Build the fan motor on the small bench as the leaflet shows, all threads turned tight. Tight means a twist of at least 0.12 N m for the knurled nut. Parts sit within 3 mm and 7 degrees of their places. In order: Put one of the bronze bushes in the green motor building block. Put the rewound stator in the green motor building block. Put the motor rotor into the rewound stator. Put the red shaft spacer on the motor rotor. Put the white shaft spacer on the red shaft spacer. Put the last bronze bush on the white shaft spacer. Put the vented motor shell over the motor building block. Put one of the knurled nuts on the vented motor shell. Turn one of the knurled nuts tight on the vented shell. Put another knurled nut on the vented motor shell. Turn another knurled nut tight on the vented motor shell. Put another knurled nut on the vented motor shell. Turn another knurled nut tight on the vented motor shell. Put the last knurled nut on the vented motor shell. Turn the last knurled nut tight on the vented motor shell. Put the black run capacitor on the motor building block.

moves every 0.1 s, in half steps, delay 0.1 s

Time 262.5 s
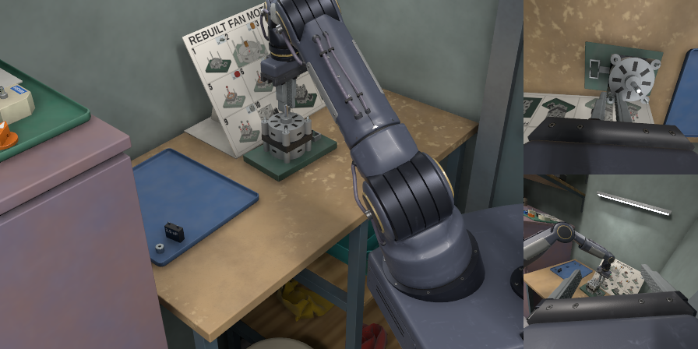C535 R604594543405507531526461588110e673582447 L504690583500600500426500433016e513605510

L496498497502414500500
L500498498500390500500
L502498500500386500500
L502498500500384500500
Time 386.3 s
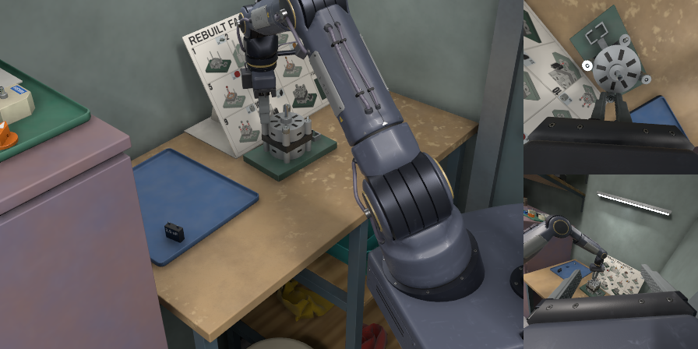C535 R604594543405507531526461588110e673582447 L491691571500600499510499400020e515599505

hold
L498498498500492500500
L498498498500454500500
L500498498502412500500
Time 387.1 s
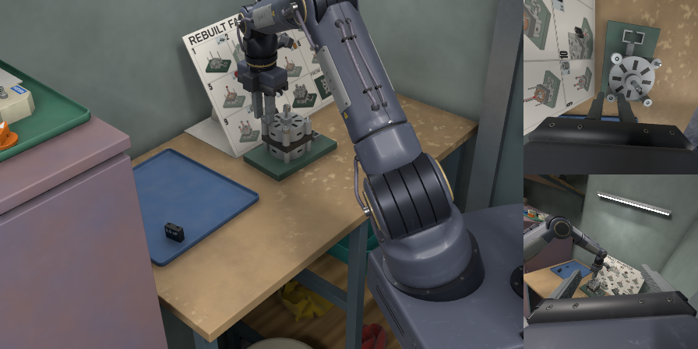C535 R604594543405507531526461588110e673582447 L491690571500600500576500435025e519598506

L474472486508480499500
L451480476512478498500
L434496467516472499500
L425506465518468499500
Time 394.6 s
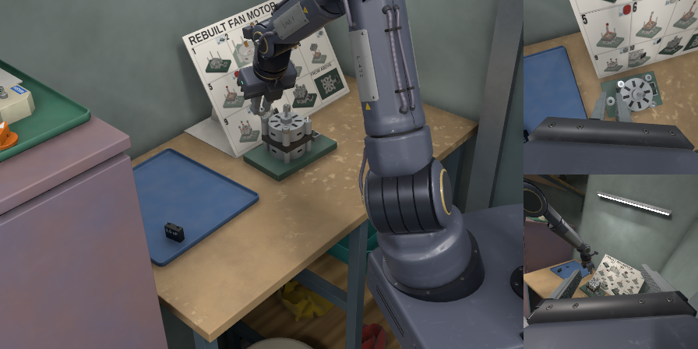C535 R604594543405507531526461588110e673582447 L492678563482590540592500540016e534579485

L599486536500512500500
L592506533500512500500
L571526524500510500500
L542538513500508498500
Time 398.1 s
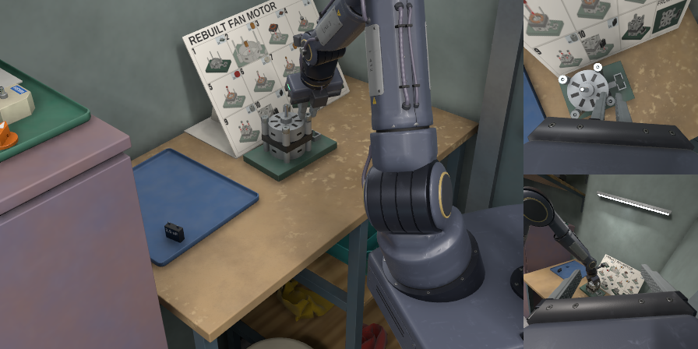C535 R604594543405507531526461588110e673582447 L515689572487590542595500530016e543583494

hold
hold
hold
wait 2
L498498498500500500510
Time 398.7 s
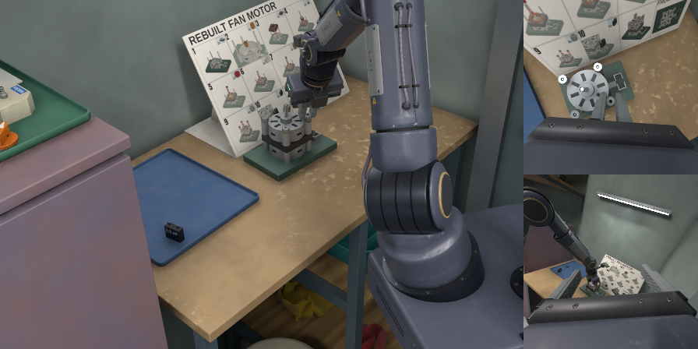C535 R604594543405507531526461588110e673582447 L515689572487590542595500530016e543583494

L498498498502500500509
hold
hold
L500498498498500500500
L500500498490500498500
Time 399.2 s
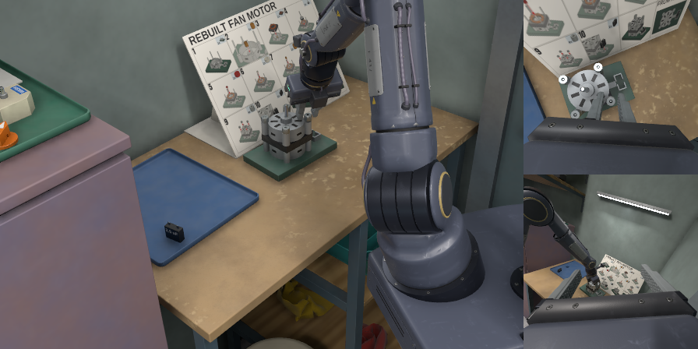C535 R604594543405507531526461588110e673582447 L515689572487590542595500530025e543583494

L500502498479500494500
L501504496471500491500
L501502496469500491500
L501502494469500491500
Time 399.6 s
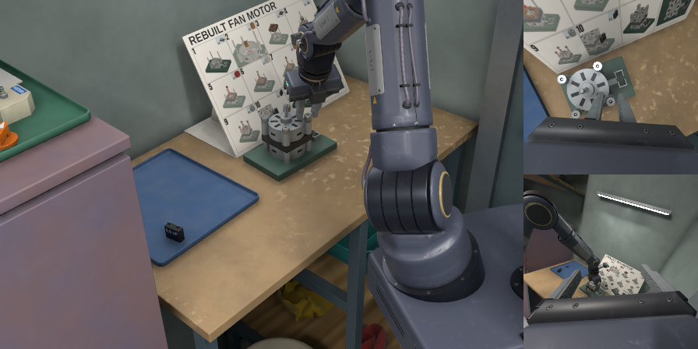C535 R604594543405507531526461588110e673582447 L515689572490595531595500530025e544585497

L501500494471500491500
L501502494471500489500
L501502494471498489500
L501502496481466493500
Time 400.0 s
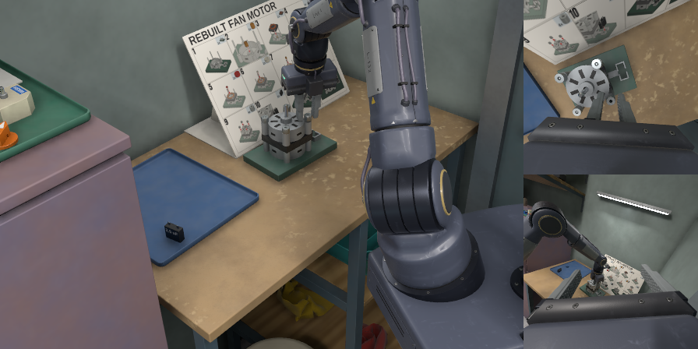C535 R604594543405507531526461588110e673582447 L515690571497599510596500530025e543590504

L501500496492428497500
L503498496498402498500
L500498498500394498500e538514514
L500498500502394500500
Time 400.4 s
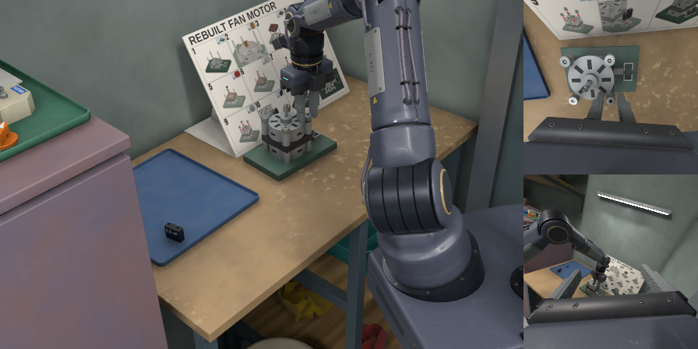C535 R604594543405507531526461588110e673582447 L515690571500600500575500566025e546594509

L500498500502396500500
L500498498500394500500
L499500496500394500500
L500500498500396500500
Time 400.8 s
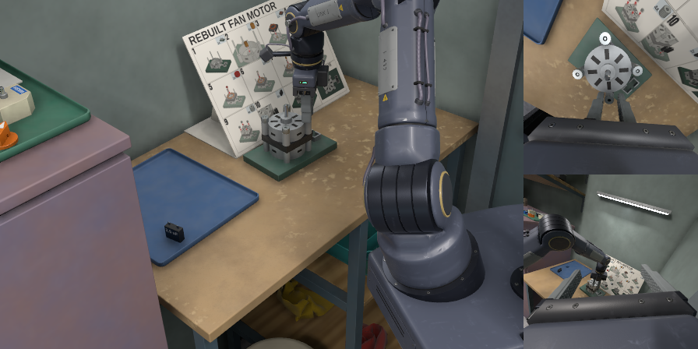C535 R604594543405507531526461588110e673582447 L515690571500600500509500600025e553597511

L500498498502392500500e536522516
L500498498502392500500
L498498498500394500500
L498500498500394498500
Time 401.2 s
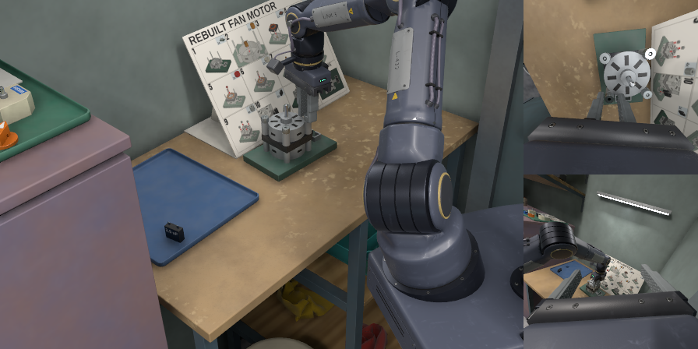C535 R604594543405507531526461588110e673582447 L515690571499600501439499580025e561601514

L498500498502394498487e530528515
L500500498502396500500
L500498498500398500500
L500498498500428500500
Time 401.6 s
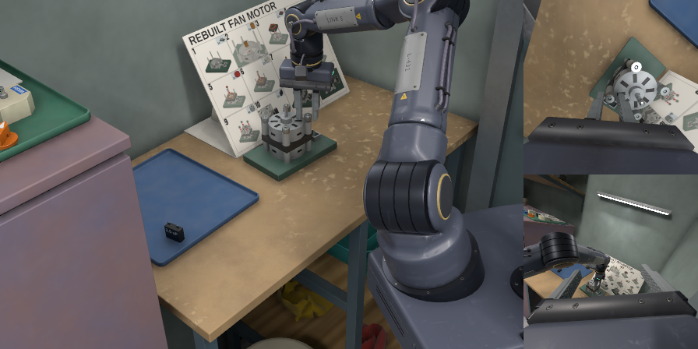C535 R604594543405507531526461588110e673582447 L515690571500600501402500517025e566606517

hold
L498498498500498500500
L498498498500508500494
L498498498500542500500
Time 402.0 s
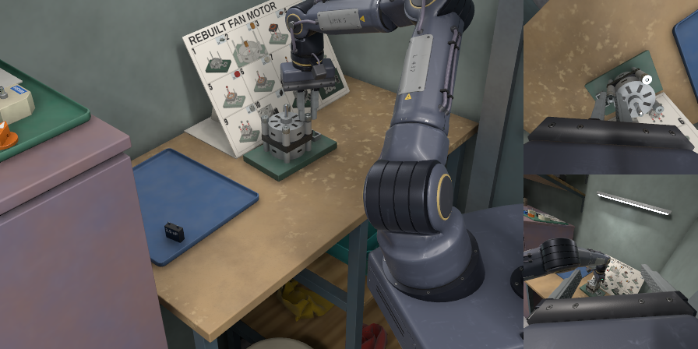C535 R604594543405507531526461588110e673582447 L515690571500600500401500486016e568608518

L498498498500582500500
L498498498500606500500e475476490
L498498498500616500500
L496498497500616500500
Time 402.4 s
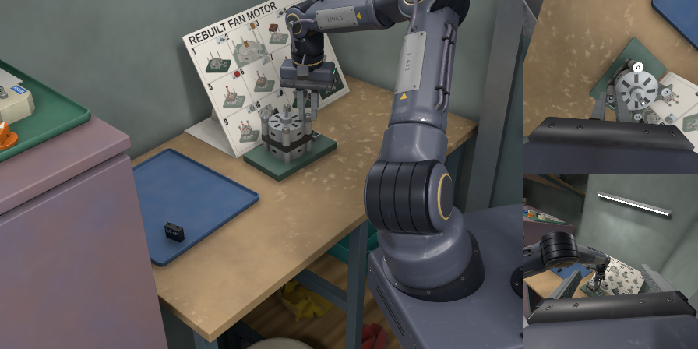C535 R604594543405507531526461588110e673582447 L515690571500600500406500534016e565605516

L496498497500614502500
L494498499500614502500e468480487
L494498499500614500500
L494498501502616500500
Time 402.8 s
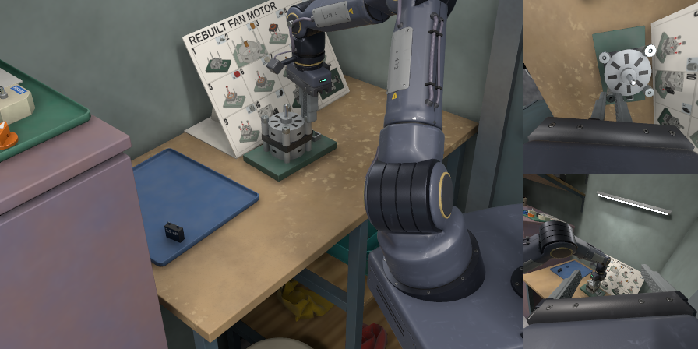C535 R604594543405507531526461588110e673582447 L516690570500600500460500592016e558600513

L494498501502616500500
L493498503502616500500e465484488
L493498503502618502500
L495498503502616502500
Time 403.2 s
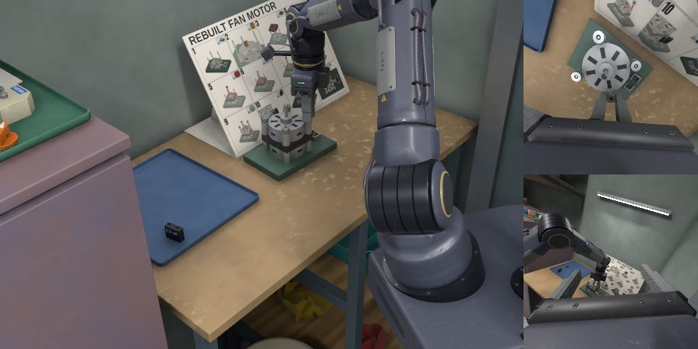C535 R604594542405507531526461588110e673582447 L516690570500600500540500592016e551596510

L495498503502614500500
L495498505502618500500
L495498505502616500500
L497498506502616500500e465496488
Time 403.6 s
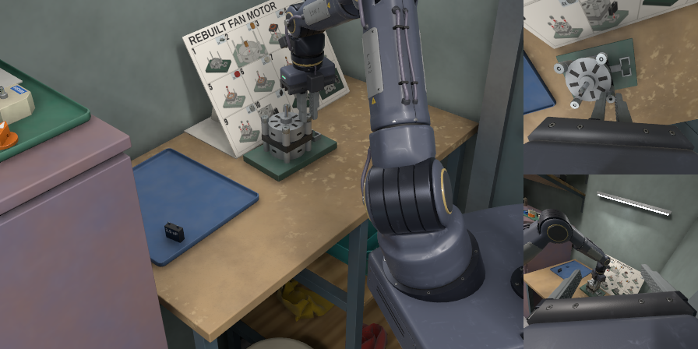C535 R604594542405507531526461588110e673582447 L515690570500600499594500533016e543593508

L497498506502614500500
L497498506502618500500
L499498506502614500500
L499498504502616498500
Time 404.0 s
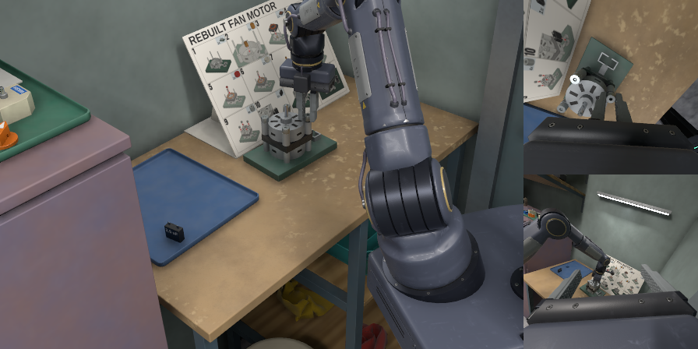C535 R604594542405507531526461588110e673582447 L515690570500600499589500454016e535593506

L499498504502614498500e467500491
L499498504502616498500
L501498504502618500500
L501498504502614500500
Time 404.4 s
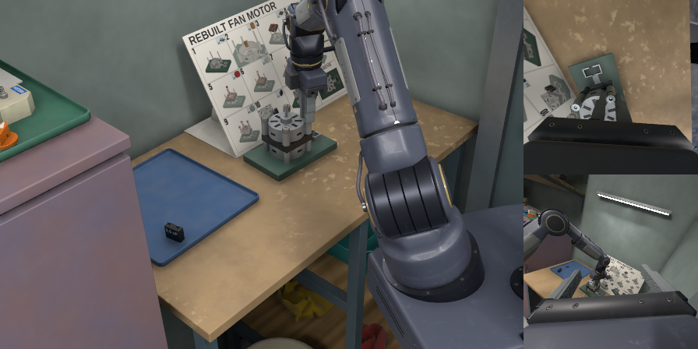C535 R604594543405507531526461588110e673582447 L515690570500600499526499403016e528593504

L502498502502616500500
L502498502502616498500
L502498502500614498510e473506494
L500498500500580500508
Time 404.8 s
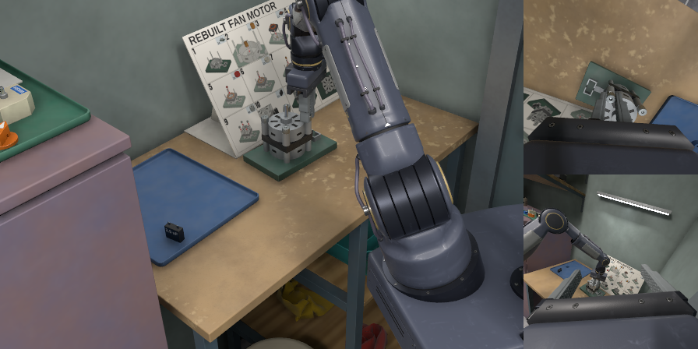C535 R604594543405507531526461588110e673582447 L515690570499600500447500415016e521594502

L500498500502538500500
hold
hold
L500498498500500500500
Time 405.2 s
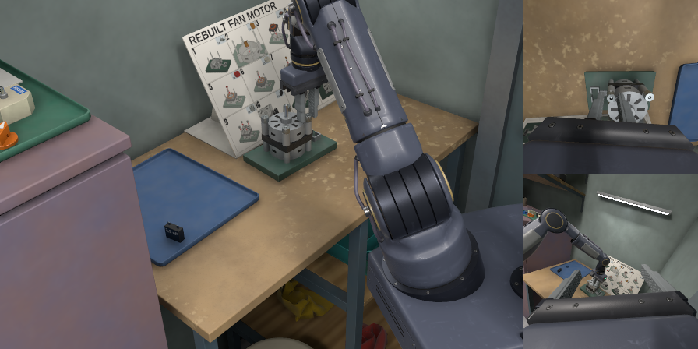C535 R604594543405507531526461588110e673582447 L515690571500600500420500440024e519594502

hold
hold
hold
L501498496500454500500
L501498496500408500500
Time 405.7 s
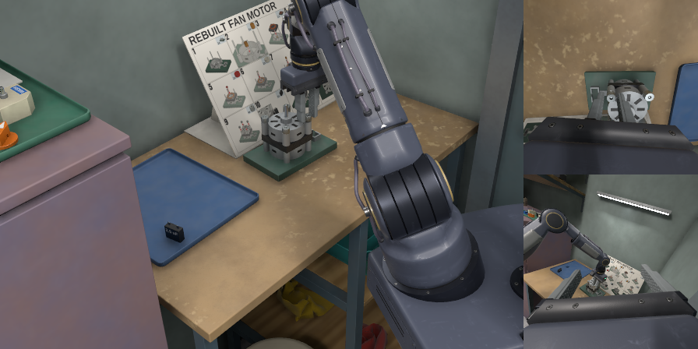C535 R604594543405507531526461588110e673582447 L515690571500600500421500439024e519594502

L502498498500384500500
L502500498500384500500
L500500498502384500500
L500498498502384500500e537496508
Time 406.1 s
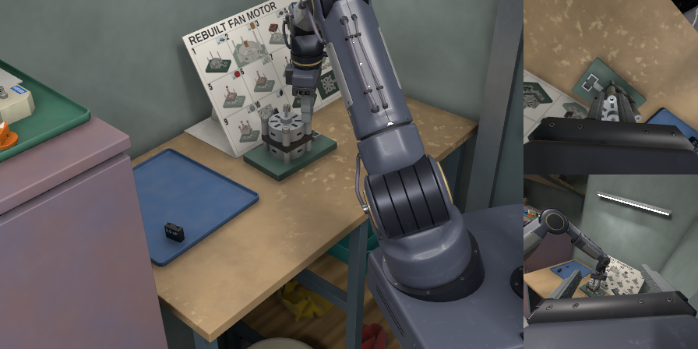C535 R604594543405507531526461588110e673582447 L515690571500600500489500401024e524593503

L500498498500384500500
L500498498500384498500
L500498498500382498500
L500498498500384500500e539500512
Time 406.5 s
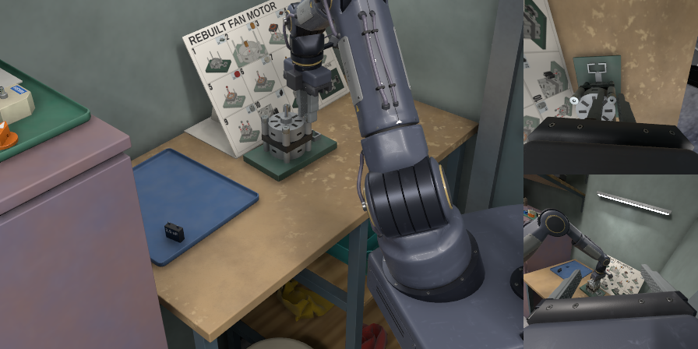C535 R604594543405507531526461588110e673582447 L515690571500600501565500424024e531592504

L500500498500382500500
L500498500502384500500
L498500498500384500500
L500498498500386500500e540508513
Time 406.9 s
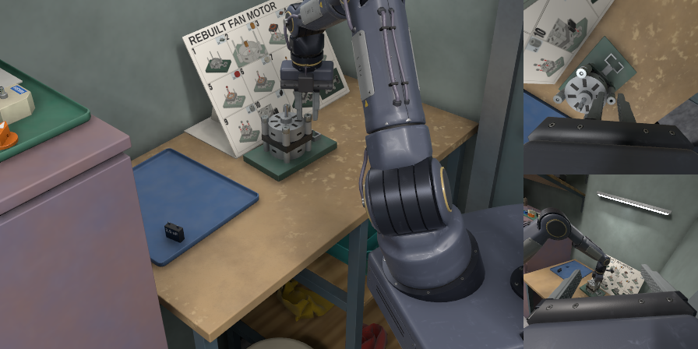C535 R604594543405507531526461588110e673582447 L515690571500600501600500497024e538592506

L500498498500384500500
L500498498500386500500
L498500498500384498500
L500500498502384498500e542514515
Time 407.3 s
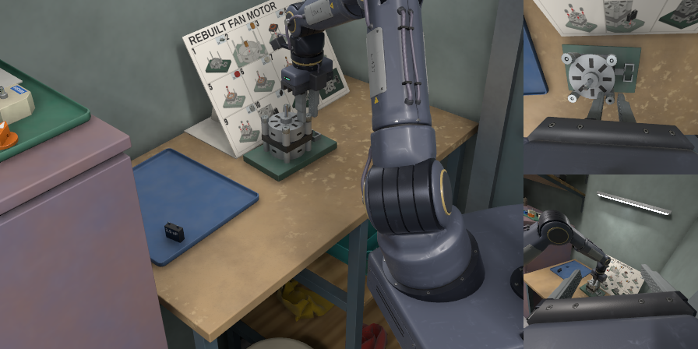C535 R604594543405507531526461588110e673582447 L515690571500600500571500571024e546594509

L500498498502384500500
L500498498500386500500
L498498498500386500500
L498500498500386500500
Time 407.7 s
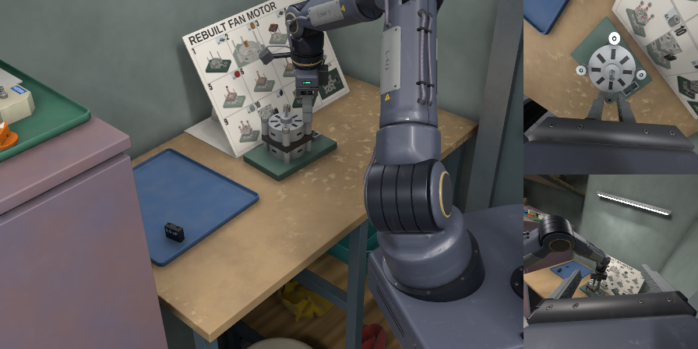C535 R604594543405507531526461588110e673582447 L515690571500600500496500600024e554597512

L500500498500384500500
L500498498502382498500e538526516
L500498498502386500500
L501500496500384500488
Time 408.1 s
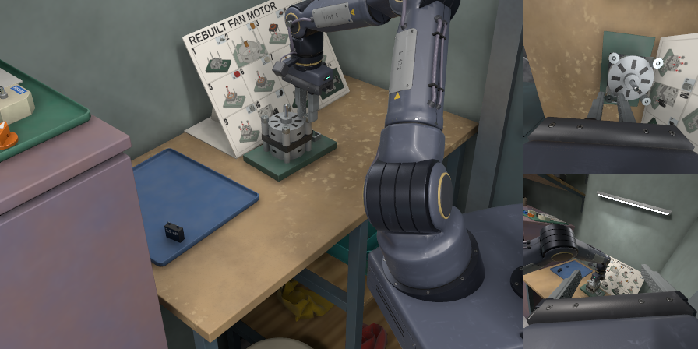C535 R604594543405507531526461588110e673582447 L515690571500600501424499565024e561602515

L500500498500382500500
L498498498500392500500
L498498498500430500500
hold
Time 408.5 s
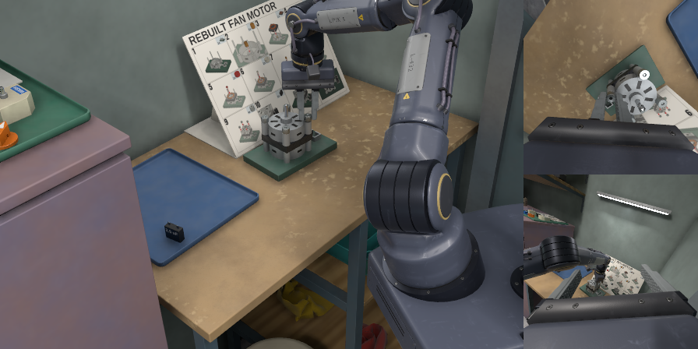C535 R604594543405507531526461588110e673582447 L515690571500600500400500494016e567607517

L498498498502500500500
L498498498500514500494
L498498498500550500500e490494496
L498498498500588500500
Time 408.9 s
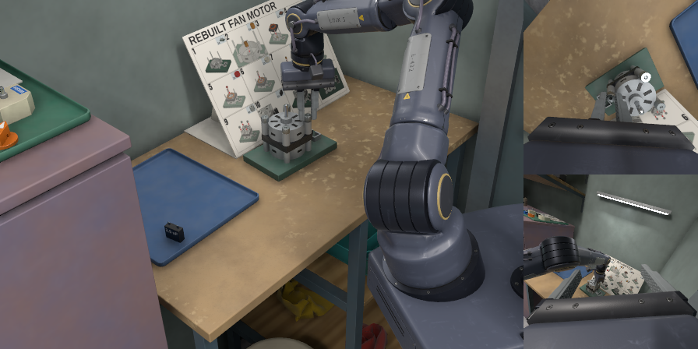C535 R604594543405507531526461588110e673582447 L515690571500600500400500496016e568607517

L498498498500610500500
L496498497500618500500
L496498497500616500500e469476489
L496498499500618500500
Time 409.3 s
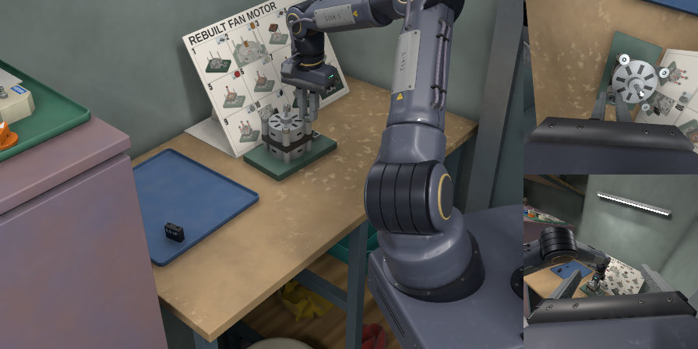C535 R604594543405507531526461588110e673582447 L516690571500600500425500567016e563603515

L494498499500616500500
L494498499502616500500
L494498501502616500500
L494498501502614502500e465484488
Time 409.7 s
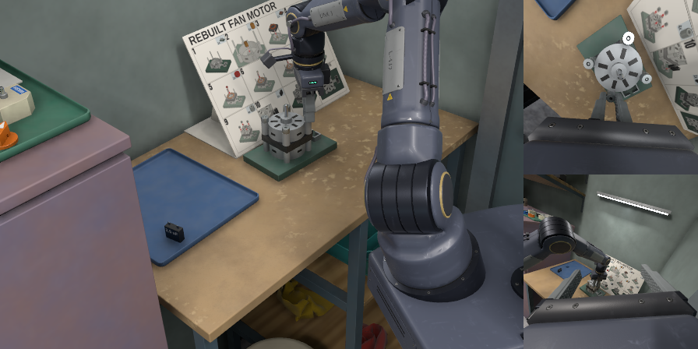C535 R604594543405507531526461588110e673582447 L516690570500600500498500600016e556598512

L493498503502616502500
L493498503502616500500
L493498505502616500500
L495498505502616500500e463490488
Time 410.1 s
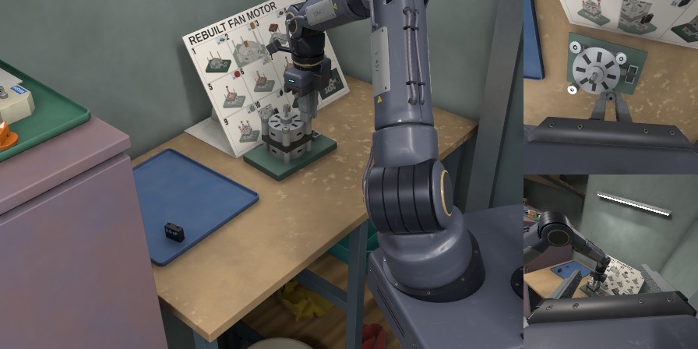C535 R604594542405507531526461588110e673582447 L516690570500600499571500570016e548595510

L495498505504616501500
L497498504502618500500
L498498502502616500500
L498498502502616500500
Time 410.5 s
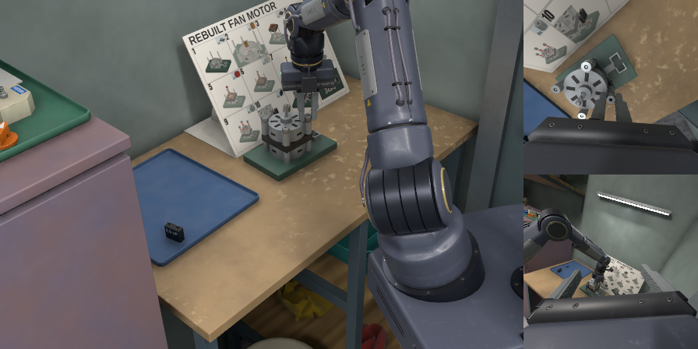C535 R604594543405507531526461588110e673582447 L515690570500600499600500496016e540593507

L498498502502616500500e467498491
L498498502502618500500
L498498502502616500500
L498498502502618500500
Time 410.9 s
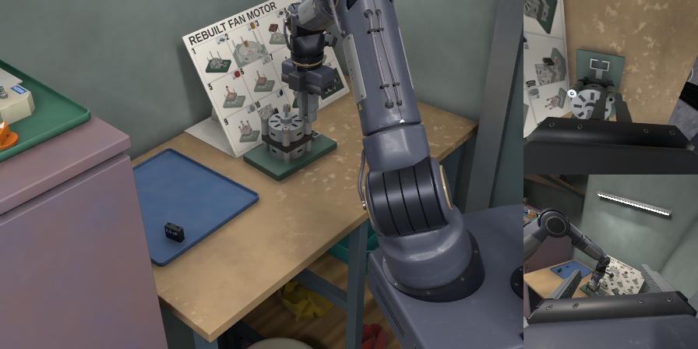C535 R604594543405507531526461588110e673582447 L515690570500600500565500424016e533592505

L498498502502618500500
L498498502502618500500
L498498502502616500500e473504494
L498498502502618500500
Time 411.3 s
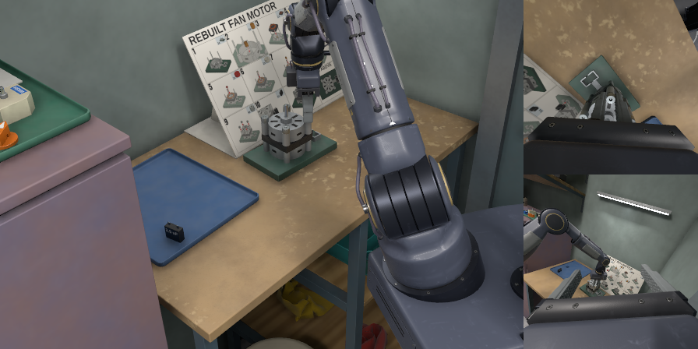C535 R604594543405507531526461588110e673582447 L515690570500600500489500401016e525593503

L498498502502616500500
L498498502500608500510
L498498502500572500508
L498498502502532500500
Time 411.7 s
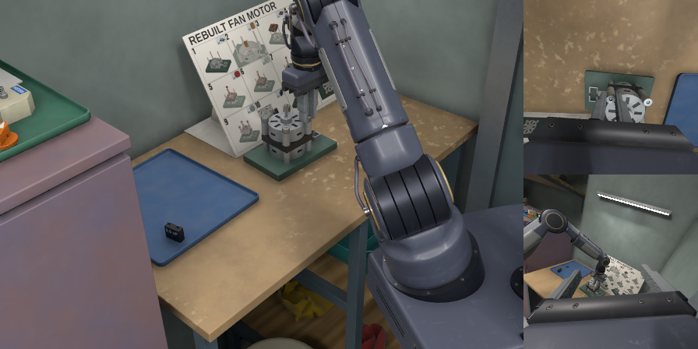C535 R604594543405507531526461588110e673582447 L515690570500600499422499437016e519594502

hold
hold
hold
hold
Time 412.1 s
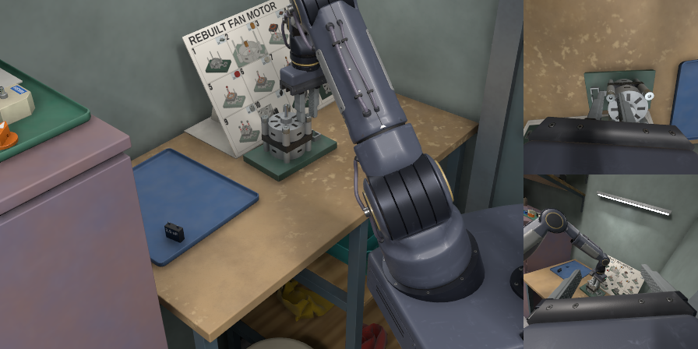C535 R604594543405507531526461588110e673582447 L515690571500600500418500443024e518595501

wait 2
L500498498500454500500
L500498498500408500500
L502498498500384500500
L502500498500386500500e535494510
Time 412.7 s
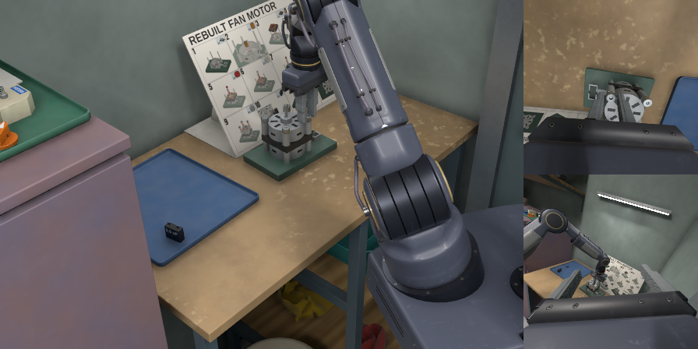C535 R604594543405507531526461588110e673582447 L515690571500600500439500420024e520594502

L500500498500384500500
L500498498502386500500
L500498498502384500500
L500498498500386500500e537498510
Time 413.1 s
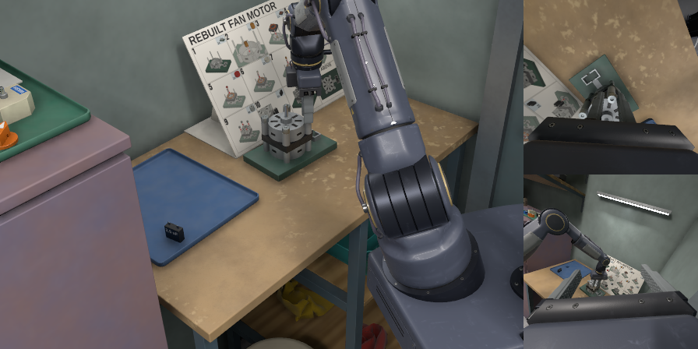C535 R604594543405507531526461588110e673582447 L515690571500600500517500401024e527593503

L498498498500384498500
L500498498500384498500
L500500498500382500500
L500500498500384500500e542504513
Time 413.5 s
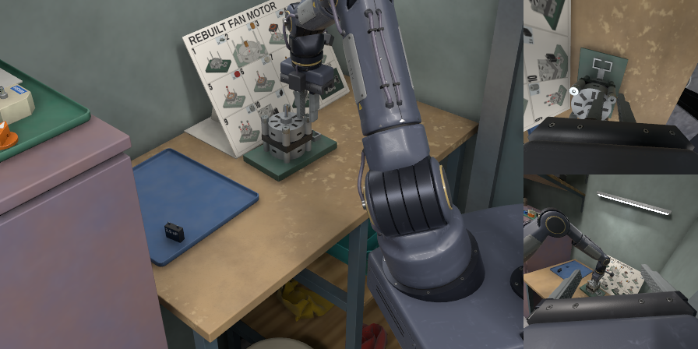C535 R604594543405507531526461588110e673582447 L515690571500600501584500445024e534592505

L500498498500384500500
L500498498500386500500
L500498498500384500500
L498498498502384500500
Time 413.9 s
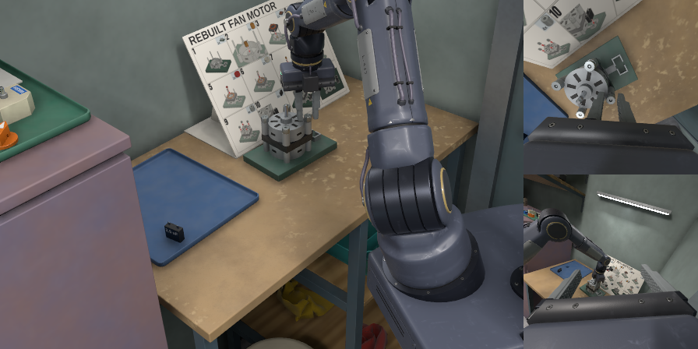C535 R604594543405507531526461588110e673582447 L515690571500600500597500524024e542593508

L498498498502382500500e542512515
L500500498500386498500
L502500498500386498500
L500500498500384500500
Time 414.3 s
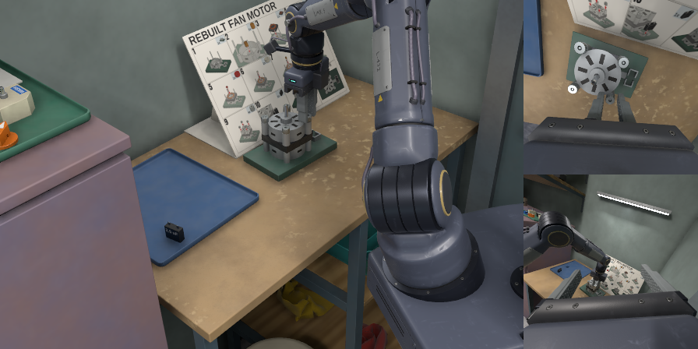C535 R604594543405507531526461588110e673582447 L515690571500600500549500587024e550595510

L500498498500384500500
L498498498502384500500e540524515
L498498498502386500500
L500500498500384500500
